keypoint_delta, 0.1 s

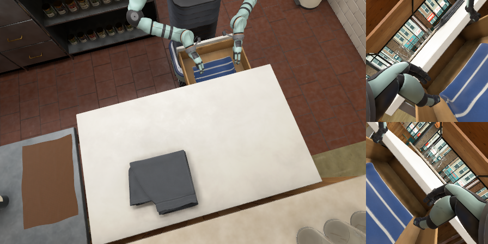R 60 1114 657, 17 93 -34, 41 -37 -83, 40, tips 13 13 105, 18 65 105, 3 66 105. L 275 1114 717, 3 93 -37, -6 37 93, 38, tips 13 -14 105, 18 -63 105, 3 -65 105. Base. Camera 1943, -4 96 28, 100 4 0

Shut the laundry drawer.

R488470518503498495500504509t500504500i500495500m500495500 L502470522498498493494504507t500496500i500505500m500505500 B500500500
